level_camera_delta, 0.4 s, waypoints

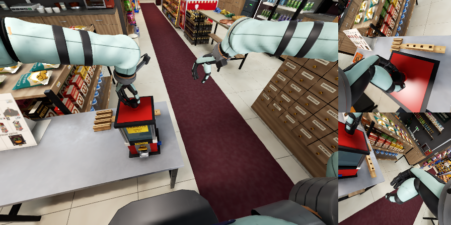R 128 289 436, 0 100 0, -66 0 75, 22, tips 13 22 104, 18 57 105, 4 57 105. L -136 342 352, 33 94 -12, 89 -35 -30, 29, tips 13 -17 104, 17 -59 105, 3 -58 105. Base. Head -12 45. Camera 672, 1 75 66, 100 -1 0

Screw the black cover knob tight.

R500500500500500500501t500500500m500501500 L501500501500605499485t499490498i500508498m501505499 B500500500 E501500
